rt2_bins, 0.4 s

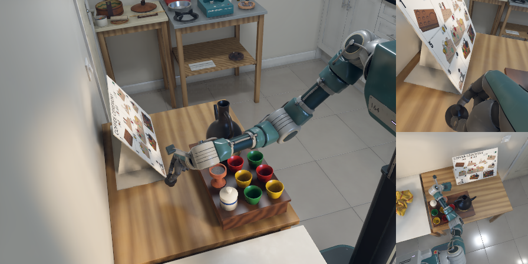R 671 -247 963, 50 -5 -87, -13 -99 -1, 7, tips 15 31 124, 16 62 126, 6 45 64, -10 41 57, -22 42 52. Base. Camera 775 615 1836, -19 -76 -63, -96 28 -6

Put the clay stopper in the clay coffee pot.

0 86 144 177 129 127 183 255 128 128 128 128 128 128 128 128 127 127 129 127 128 128 127 128 128 128
